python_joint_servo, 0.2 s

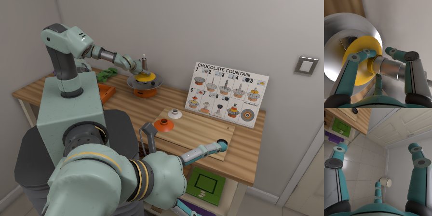R joints 95 116 -36 135 -88 92 -126, 258 -404 446, 80 19 -57, 46 -81 36, 142, tips 0 -82 147, 71 41 147, -71 41 147. L joints 57 98 -77 120 48 -77 -45, 401 654 165, 52 62 -59, 13 62 77, 50, tips 0 28 147, 12 -6 146, -51 -26 148. Torso joints 413. Camera 103 -636 820, 26 76 -59, 95 -32 0
right.servo_j([1.662, 2.019, -0.620, 2.358, -1.534, 1.608, -2.195])
right.gripper.move(0.142)
right.move_thumb(0.000, -0.082, 0.147)
right.move_index(0.071, 0.041, 0.147)
right.move_middle(-0.071, 0.041, 0.147)
left.servo_j([1.001, 1.718, -1.338, 2.090, 0.833, -1.345, -0.782])
left.gripper.move(0.050)
left.move_thumb(0.000, 0.028, 0.147)
left.move_index(0.012, -0.006, 0.146)
left.move_middle(-0.051, -0.026, 0.148)
torso.move(0.413)

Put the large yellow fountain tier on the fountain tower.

left.servo_j([1.001, 1.717, -1.337, 2.089, 0.833, -1.347, -0.782])
left.gripper.move(0.055)
left.move_thumb(0.000, 0.029, 0.147)
left.move_index(0.011, -0.007, 0.146)
left.move_middle(-0.059, -0.032, 0.147)
